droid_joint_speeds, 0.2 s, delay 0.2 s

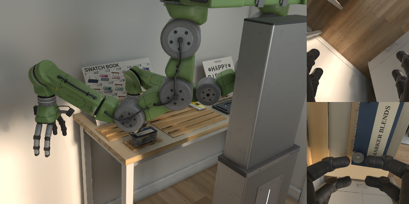R joints -43 11 32 59 140 124 -11, 428 148 60, -2 7 -100, -98 -21 0, 21, tips 18 -18 130, 18 19 130, -18 19 130, -18 -19 131. L joints 46 0 44 73 107 163 17, 381 510 144, 0 0 -100, -72 69 0, 126, tips 18 72 147, 18 -72 147, -18 -71 147, -18 71 147. Torso joints 766. Base. Camera -583 791 711, 74 -55 -39, -59 -81 4

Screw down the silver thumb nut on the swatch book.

[-0.02, -0.08, 0.15, -0.20, 0.00, -0.05, -1.72, 0.83, 0.000, 0.000, 0.000, 0.000, 0.000, 0.000, 0.000, 0.000, 0.000, 0.000, 0.000, 0.000, 0.00, 0.00, 0.00, 0.00, 0.00, 0.00, 0.00, 0.00, 0.000, 0.000, 0.000, 0.000, 0.000, 0.000, 0.000, 0.000, 0.000, 0.000, 0.000, 0.000, 0.000, 0.000, 0.000, 0.00]
